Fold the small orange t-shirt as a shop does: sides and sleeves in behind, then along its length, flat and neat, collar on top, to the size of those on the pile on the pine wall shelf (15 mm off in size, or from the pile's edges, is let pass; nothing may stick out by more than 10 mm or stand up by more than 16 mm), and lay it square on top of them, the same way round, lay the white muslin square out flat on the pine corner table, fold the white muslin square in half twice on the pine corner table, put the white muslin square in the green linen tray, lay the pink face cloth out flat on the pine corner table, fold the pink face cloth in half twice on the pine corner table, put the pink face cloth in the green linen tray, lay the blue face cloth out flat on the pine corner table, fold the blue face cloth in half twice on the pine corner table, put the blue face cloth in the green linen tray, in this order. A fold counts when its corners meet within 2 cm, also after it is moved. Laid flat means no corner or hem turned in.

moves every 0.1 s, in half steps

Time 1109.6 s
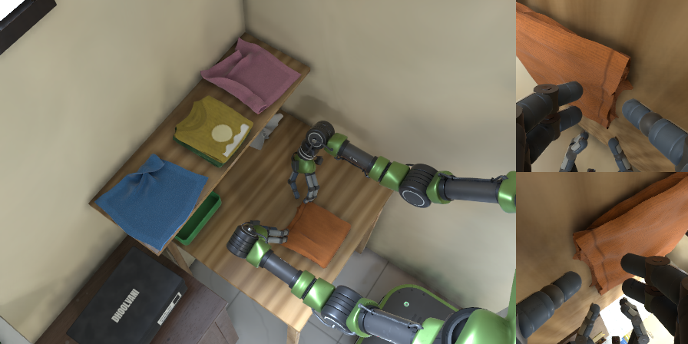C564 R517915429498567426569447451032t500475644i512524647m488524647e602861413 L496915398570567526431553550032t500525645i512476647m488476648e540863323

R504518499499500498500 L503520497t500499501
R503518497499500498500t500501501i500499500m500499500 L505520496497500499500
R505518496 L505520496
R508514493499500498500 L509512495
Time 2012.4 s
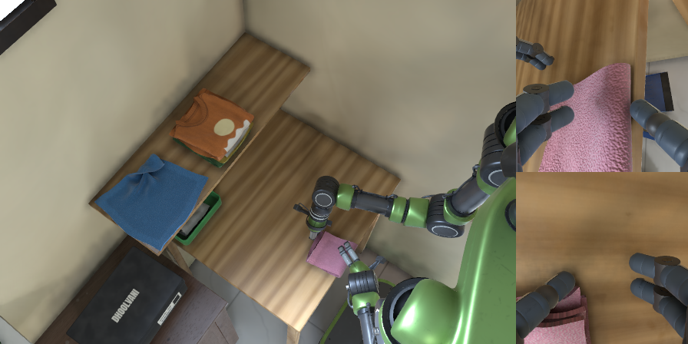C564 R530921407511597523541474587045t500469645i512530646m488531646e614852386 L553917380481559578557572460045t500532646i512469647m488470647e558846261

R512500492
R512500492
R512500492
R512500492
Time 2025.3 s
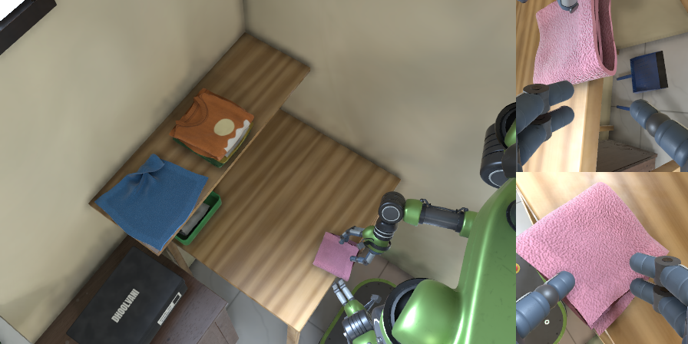C564 R553913382440580500457468585045t500469646i512531646m488530646e658844371 L547922351477559577555573460045t500532646i512469647m488470647e573836243

R509500501514458510500 L506502506
R507500502515458512500 L506502506502502499500
R507500502515458512500 L506502504502502499500
R507500502515458512500 L506502504502502499500
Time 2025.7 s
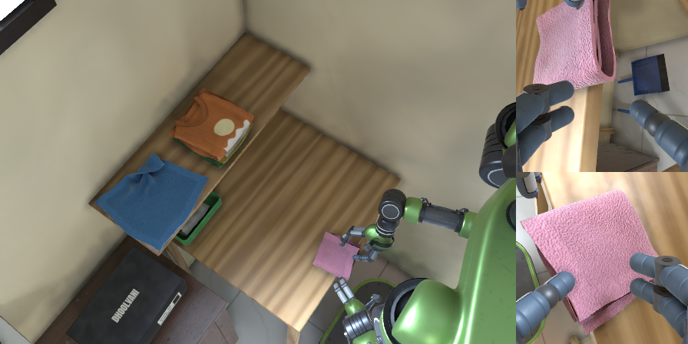C564 R554913382436576491441459570045t500469646i512531646m488530646e658844370 L548923352478558579555574461045t500532646i512469647m488470647e572836243

R507500502514458510500 L506502504
R506498500512460511500 L506502504503502501500
R504498501509470508500 L504502505
hold
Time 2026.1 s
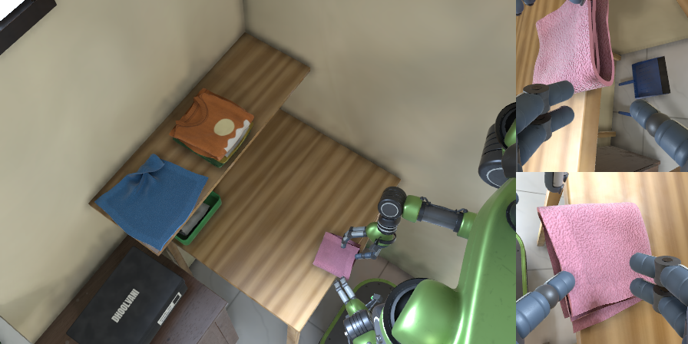C564 R555913382435574482431451553045t500469646i512531646m488530646e657844369 L549923353479557580554574461045t500532646i512469647m488470647e570836243

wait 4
R500500500
hold
hold
R498500501
hold
hold
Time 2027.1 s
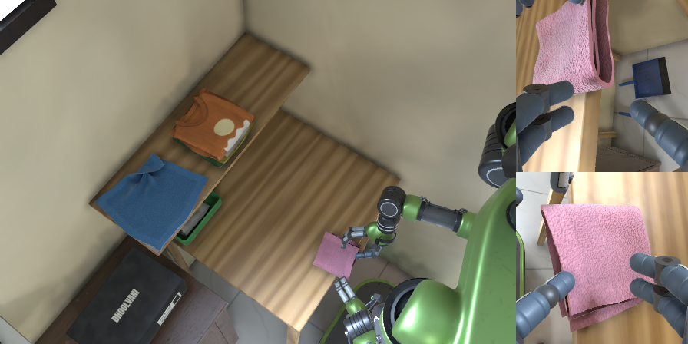C564 R555912382435573481429450550045t500469646i512531646m488530646e656844369 L549923353479557580554575461045t500532646i512469647m488470647e570836243

hold
R502508499503500501500
R502516499503500503500 L503500501
R504522499504500505500 L503500503
R504524499504500505500
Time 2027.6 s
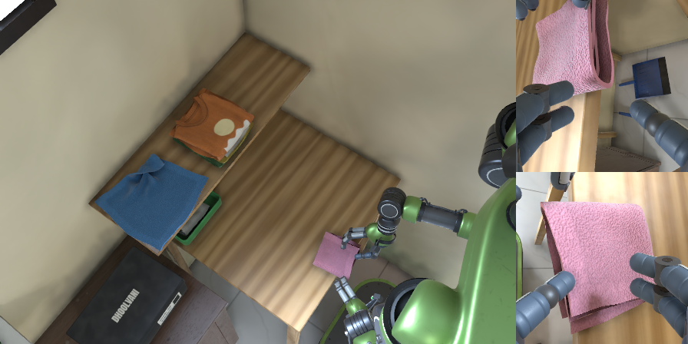C564 R555914382434573482430449550045t500469646i512531646m488530646e657844369 L549923353479557580554575462045t500532646i512469647m488470647e569836243

R504524499504500505500 L503500503
R504524499504500505500 L503500503
R504524499504500505500 L503500503
R504524499504500505500 L501500504
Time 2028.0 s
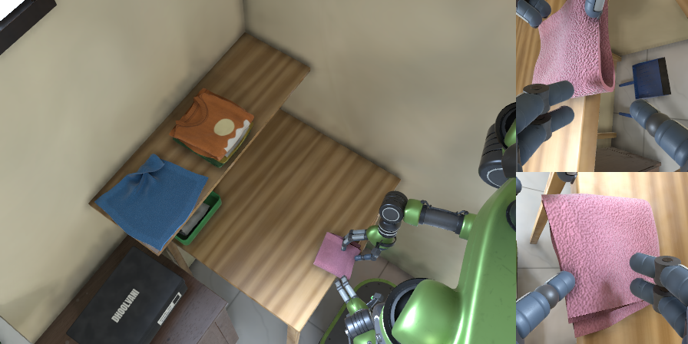C564 R555918381432571483431446549045t500469646i512531646m488530646e658844369 L549923354479557580554575461045t500532646i512469647m488470647e568837243

R502522499 L501500504
R500522500t500499500 L501500504
R497520503 L503500503
R495518504 L504500505501500502500
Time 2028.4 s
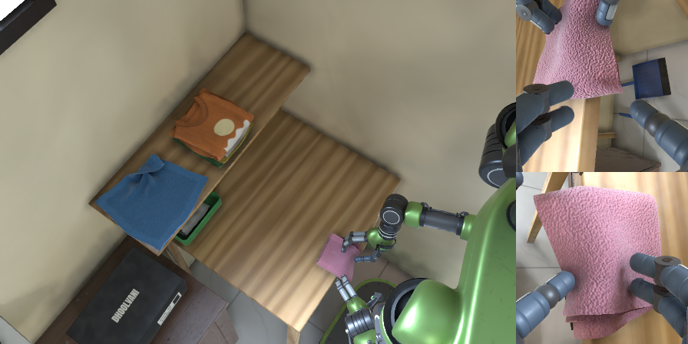C564 R555921381431570484432444548045t500468646i512531646m488530646e658844369 L550923354479557580554575462045t500532646i512469647m488470647e567837243

R497518503
R497516503 L501500504
R497512503 L501500504
Rt500501500
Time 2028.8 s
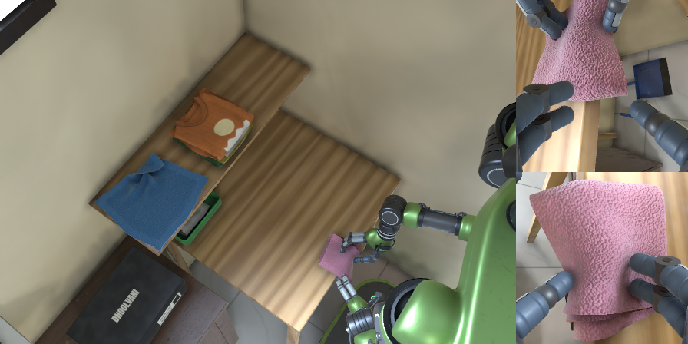C564 R555924382431570484432444548046t500468646i512531646m488530646e656844369 L550923355478556580554575462045t500532646i512469647m488470647e566837243

R498506501501500502500m500501501 L504500505
R500504500503500503500
R502504499504500505500 L502500506
R503504497504500505500
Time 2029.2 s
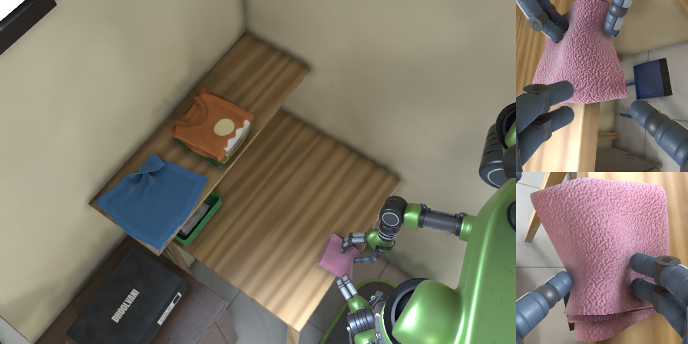C564 R555924381430569485433443547046t500468646i512531646m488531647e657844369 L551923355478556580554575462045t500532646i512469647m488470647e564837243

R503504497504500505500t500501500 L502500506
R503504497504500505500 L501500504503500501500
R503504497m500499500 L503500503
R505504496504500505500m500498500 L503500503
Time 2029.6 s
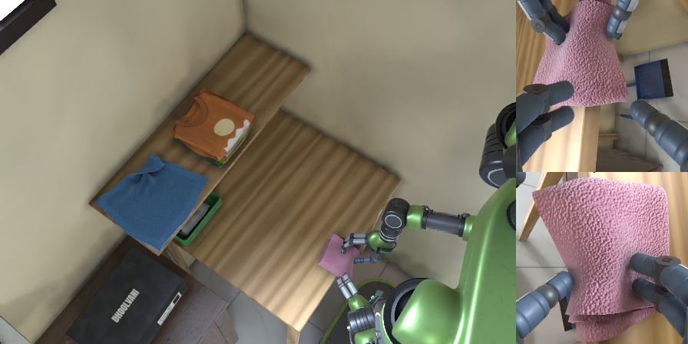C564 R556925381428568486435440546046t500468646i512531646m488532647e659843369 L551923356478555580553576462045t500532646i512469647m488470647e563837243

hold
R505504496504500505500m500497500 L501500504
R505502496502500506500m500496500 L501500504
R505504496502500506500 L502500506
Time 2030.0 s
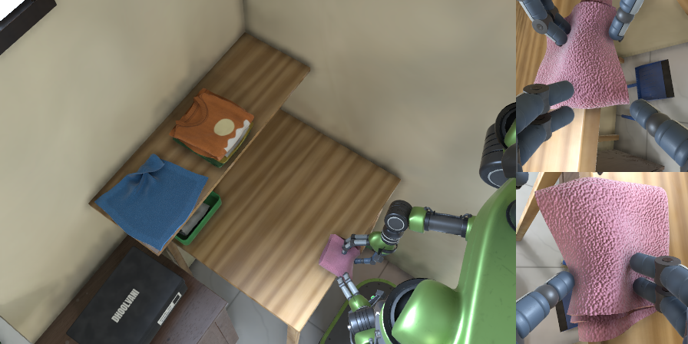C564 R556925381426566488436437545046t500469646i512531646m488533647e661842370 L551923356478555581553576463045t500532646i512469647m488470647e562838243

R505502496m500495499
L503500503
R502496499503500503500m500494499 L503500503
R502490499504500505500 L503500503
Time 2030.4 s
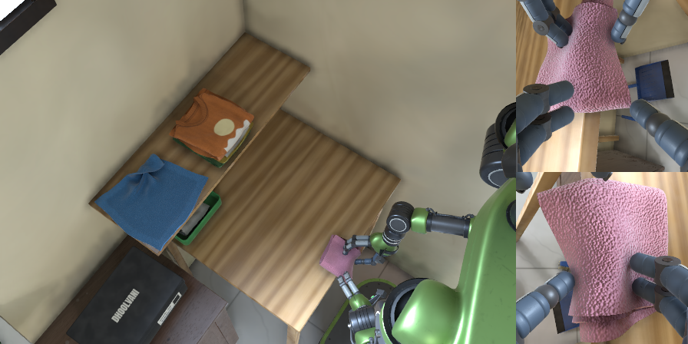C564 R557925380425565488438435544046t500469646i512531646m488532647e662842370 L552923357478555581553576463045t500532646i512469647m488470647e561838244

R502484499504500507500m500494499 L503500503501500502500
R502482499504500507500 L503500503
R506488500507500508500 L503500503
R513494500508500510500 L501500504
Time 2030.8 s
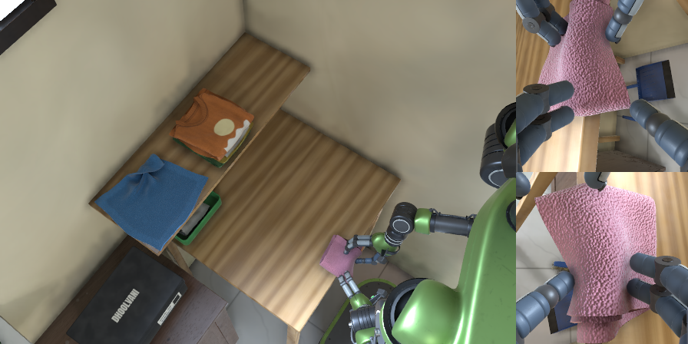C564 R557923380422562490440432542043t500469646i512531646m488527646e664841370 L552923358478555581553576463045t500532646i512469647m488470647e560838244

R517498501508500512500m500502500 L501500504
R520500502508500512500m500503500 L501500504
R522502501508500512500 L503500503
R521504499508500512500 L503500503
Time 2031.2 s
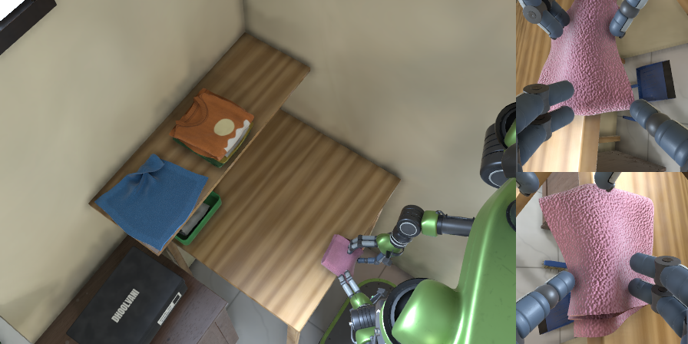C564 R560922380419558493445427539044t500469646i512531646m488529646e668838369 L552923358478555581553577463045t500532646i512469647m488470647e559838244

hold
R508502499504500505500
R503500501
hold
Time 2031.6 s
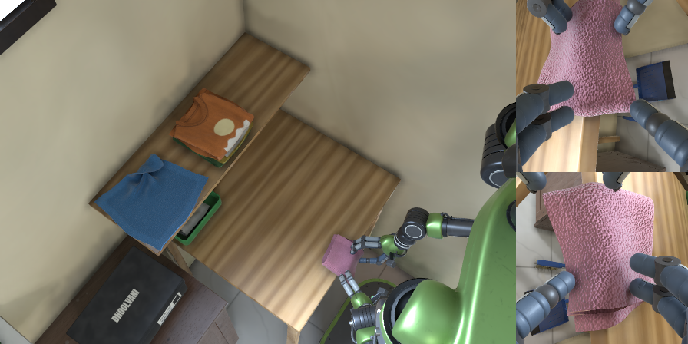C564 R561923380416555494447423537045t500469646i512531646m488530646e671837368 L553923358478555581552577463045t500532646i512469647m488470647e559838244

hold
L504496499499500496500
L508490497496500495500
L509486497493500492500
L508482497492500490500
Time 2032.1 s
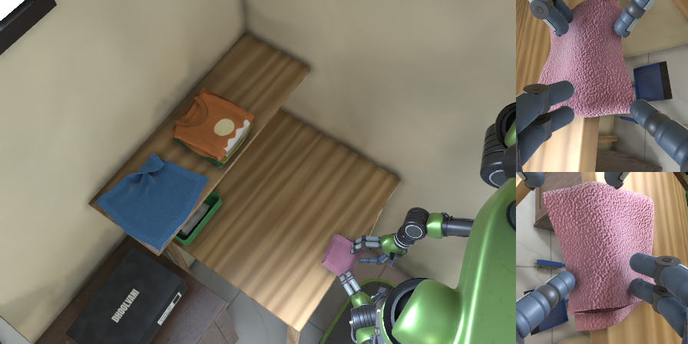C564 R561923380416555494448423537045t500469646i512531646m488530646e671837368 L553922358479556580554575462045t500532646i512469647m488470647e559838244

L504474501492500488500
L501468504492500488500
L496460508491500486500
L493458511491500486500
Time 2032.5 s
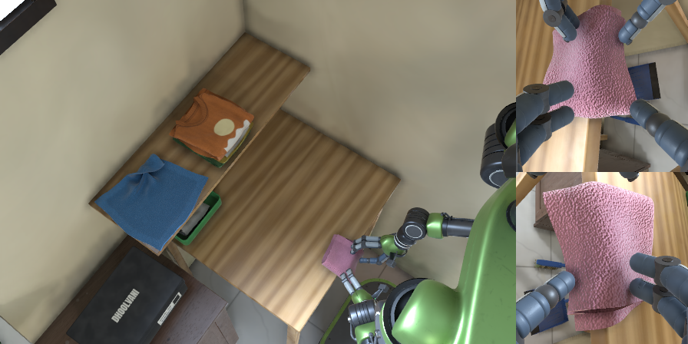C564 R561923380416555494447423537045t500469646i512531646m488530646e671837368 L554918358482561577559569458045t500532646i512469647m488470647e563838244

L488458515491500486500
L483460518491500486500
L475470525489500487500
L464478531489500487500
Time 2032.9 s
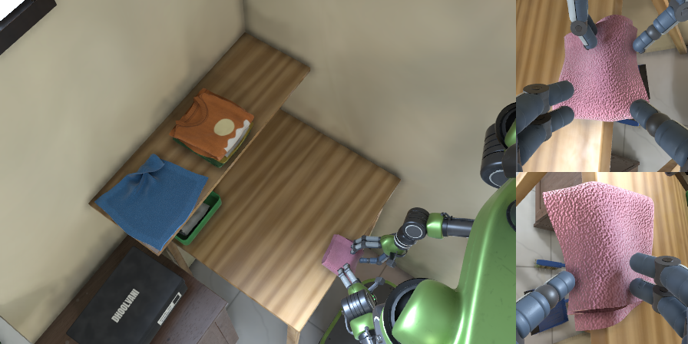C564 R561923380416555494448423537045t500469646i512531646m488530646e671837368 L552912361487566574564562455045t500532646i512469647m488470647e569840248

L456486538489500487500
L449492543491500486500
L445498544491500486500
L445500544491500486500
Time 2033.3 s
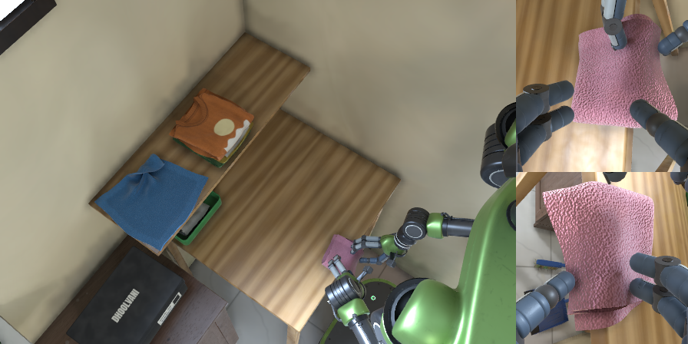C564 R561923380416555494448423537045t500469646i512531646m488530646e671837368 L545910367492571570568555452045t500532646i512469647m488470647e573845260

L448502541492500488500
L453504537492500490500
L463510529493500492500
L474516522
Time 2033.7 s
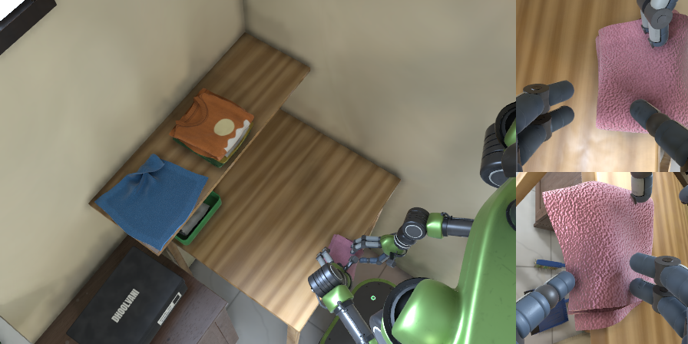C564 R561923380416555494447423537045t500469646i512531646m488530646e671837368 L537911373497574567571549450045t500532646i512469647m488470647e570849271

L483522512
L491528505
L496530501
L498530501
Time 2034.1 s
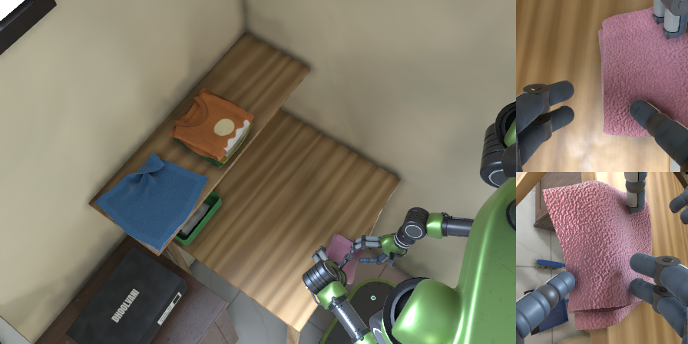C564 R561923380416555494447423537045t500469646i512531646m488530646e671837368 L535915374498575566572547449045t500532646i512469647m488470647e569850275

hold
L500512500
hold
hold
